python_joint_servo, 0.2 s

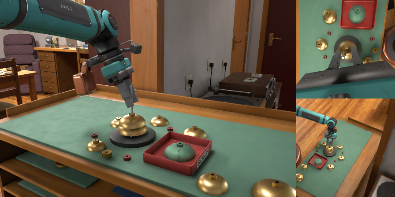R joints -10 6 92 -23 81 -89, 734 34 128, 9 -38 -92, -97 -22 0, 32. Camera 137 -337 341, 85 45 -28, 47 -89 -1
arm.servo_j([-0.180, 0.113, 1.610, -0.407, 1.406, -1.551])
arm.gripper.move(0.032)

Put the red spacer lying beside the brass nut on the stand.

arm.servo_j([-0.180, 0.110, 1.504, -0.403, 1.507, -1.593])
